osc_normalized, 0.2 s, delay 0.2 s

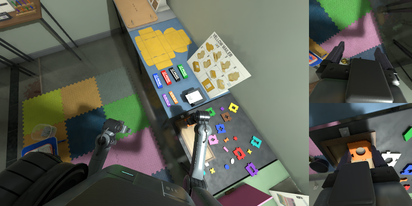R 401 -218 26, 0 1 -100, 63 -77 0, 62. L 200 250 59, 0 0 -100, 0 -100 0, 94. Base. Camera 210 15 833, 30 9 -95, 29 -96 0

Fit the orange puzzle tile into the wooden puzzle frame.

[0.000, 0.000, 0.000, 0.000, 0.000, 0.000, -0.64, 0.000, 0.000, 0.000, 0.000, 0.000, 0.000, -1.00, 0.000, 0.000, 0.000]
